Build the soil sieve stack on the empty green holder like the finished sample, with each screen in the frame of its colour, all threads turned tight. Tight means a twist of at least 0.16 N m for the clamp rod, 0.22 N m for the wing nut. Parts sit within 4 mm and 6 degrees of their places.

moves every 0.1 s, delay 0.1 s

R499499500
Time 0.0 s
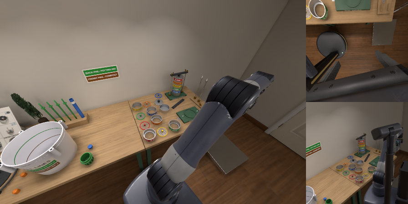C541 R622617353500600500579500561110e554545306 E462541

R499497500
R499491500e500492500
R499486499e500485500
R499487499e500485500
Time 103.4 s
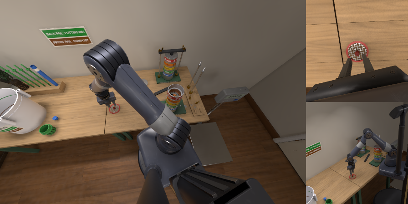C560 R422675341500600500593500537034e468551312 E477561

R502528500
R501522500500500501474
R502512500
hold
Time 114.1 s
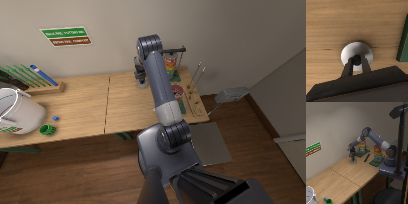C561 R476683405500600500593500537025e498565348 E477561

R519452476
R524449471
R527449468
R528449466
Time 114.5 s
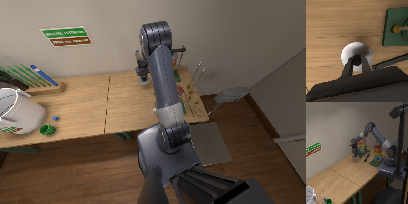C561 R483663396500600501593500537025e504548336 E477561

R529450466
R530451465
R531452465
R532452467
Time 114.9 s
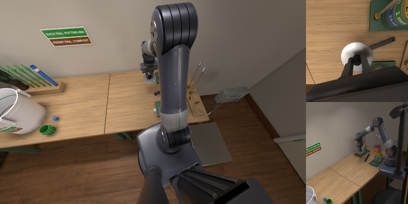C561 R496641381500600501593500537025e513532316 E477561

R534453467
R538459465
R542465463
R544477459
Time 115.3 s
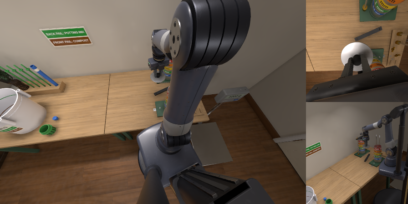C560 R510622366500600501593500538025e521523292 E477561

R545487456
R540496460
R532503467
R522509477
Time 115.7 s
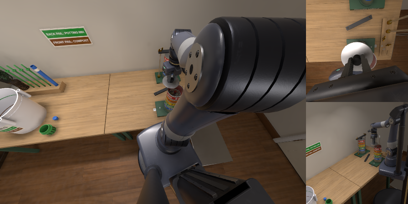C560 R528615349499600501593500537025e523522272 E477561

R513511487
R506507495
hold
hold
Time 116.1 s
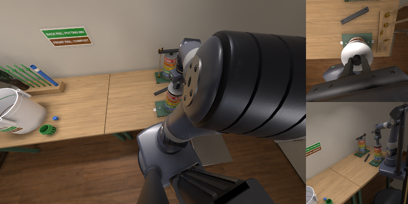C560 R535619341500600500593500537025e522522267 E477561

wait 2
R500500501
hold
R500500501
hold
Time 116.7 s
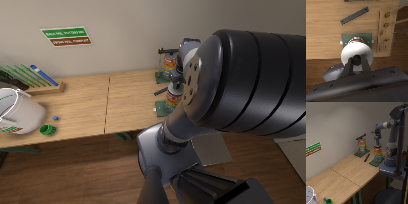C560 R535619342500600500593500537025e522522268 E477561

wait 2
R500502499
R500505499
R501506500
R501505500
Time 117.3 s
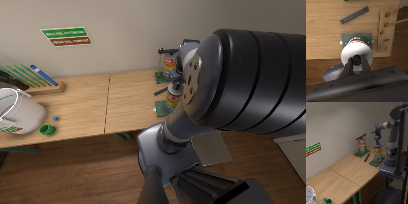C560 R535620342500600500593500537025e522522268 E477561

R500506500
R500508500
R500508500
R500506500
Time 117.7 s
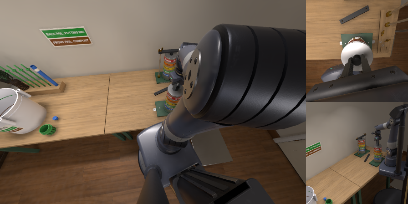C560 R535623342500600500593500537025e522522270 E477561

hold
hold
R500501500500500500521
hold
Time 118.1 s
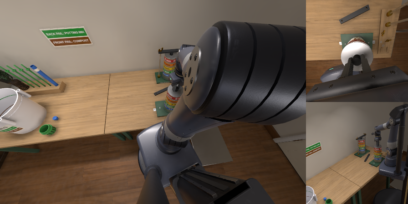C560 R535625342500600500593500537025e523522271 E477561

hold
hold
hold
hold
R501498500
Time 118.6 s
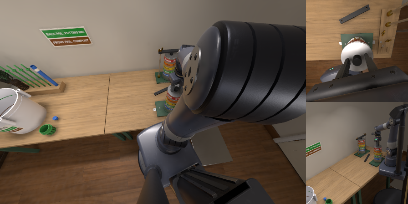C560 R535625342500600500593500537046e523522271 E477561

R501487501
R502474502
R508463506
R517458512500500500483
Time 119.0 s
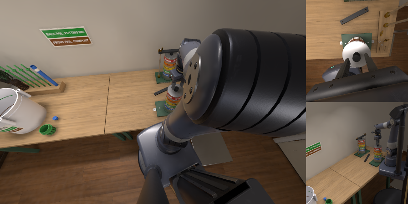C560 R536617342500600500593500537046e522522268 E477561

R531465522500499500500
R543476531500497500500
R552486537500492500500
R554494538500488499500
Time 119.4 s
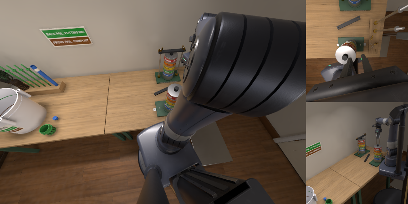C560 R550603353499600500591500541029e523522274 E477561

R555500538500486499500
R554505538500485499500
R545510534500487499500
R536513528500490499500
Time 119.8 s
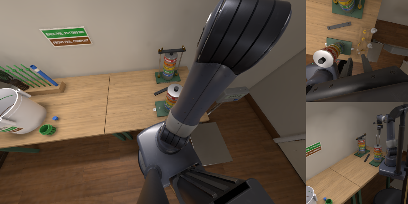C560 R573604369500600500581500559029e533524294 E477561

R524515519501494499500
R513515511501497500500
R504509504
hold
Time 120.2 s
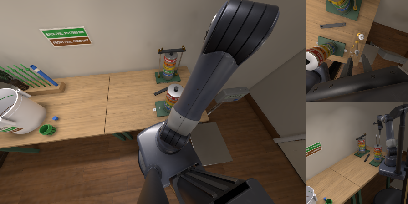C561 R582610376499600500576500565029e541529306 E477561

hold
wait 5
R499499499
hold
hold
